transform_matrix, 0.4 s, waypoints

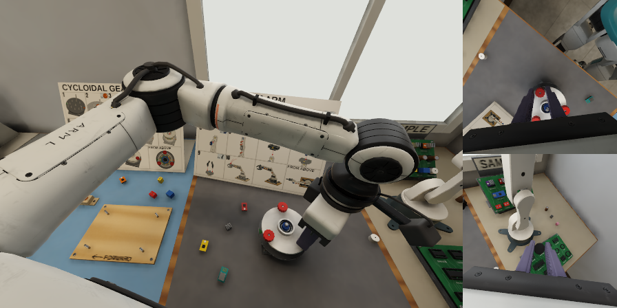R 455 -422 162, 43 -37 -82, -44 -88 16, 26. L 346 -90 94, 0 0 -100, -87 49 0, 31. Base. Head 18 44. Camera 148 25 492, 69 22 -69, 31 -95 0
right matrix: 0.786 -0.442 0.433 0.455 -0.293 -0.882 -0.368 -0.422 0.545 0.163 -0.823 0.162; gripper: 0.026
left matrix: -0.493 -0.870 0.000 0.346 -0.870 0.493 0.005 -0.090 -0.004 0.002 -1.000 0.094; gripper: 0.031
base: 0.000 0.000 0.000
head: 0.313 0.760

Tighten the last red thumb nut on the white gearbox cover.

right matrix: 0.786 -0.442 0.433 0.455 -0.293 -0.882 -0.369 -0.422 0.545 0.163 -0.823 0.162; gripper: 0.001
left matrix: -0.435 -0.901 -0.001 0.346 -0.901 0.435 0.006 -0.090 -0.005 0.004 -1.000 0.094; gripper: 0.000
head: 0.311 0.760
